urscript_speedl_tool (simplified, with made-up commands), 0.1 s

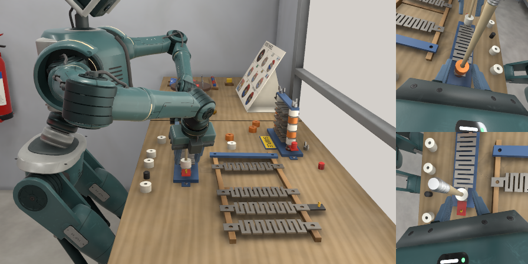R -25 425 975, -14 86 48, 96 0 29, 46. L -33 441 1169, 2 57 -82, -100 0 -2, 46. Base. Camera 490, 0 34 94, 100 -1 0

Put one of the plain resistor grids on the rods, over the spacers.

right: speedl(in_tool([-0.063, 0.009, -0.193, 0.27, -0.23, -0.47]), a=5)
right: rq_move(102)
left: speedl(in_tool([0.004, -0.007, -0.092, -0.07, -0.10, 0.07]), a=5)
left: rq_move(147)
set_base([0.000, 0.000, 0.00])
